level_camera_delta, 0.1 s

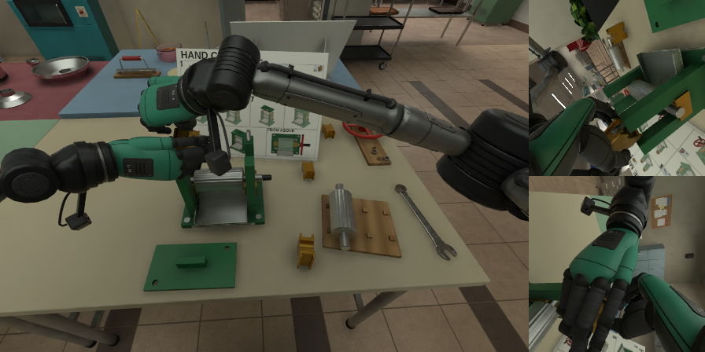R -168 262 369, -16 76 63, -99 -11 -11, 17, tips 15 31 125, 21 63 126, 4 63 125, -12 63 122, -27 66 109. L -154 294 350, 19 27 94, -95 -18 24, 46, tips 14 -16 125, 21 -77 126, 3 -77 125, -13 -107 122, -28 -104 102. Base. Head -3 40. Camera 1296, 0 73 68, 100 -1 0

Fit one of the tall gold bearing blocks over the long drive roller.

R499502500500500500499t502500499m500499500r500500500l500500500 L499500500500500500499t500500500i500500500r500501500l500500500
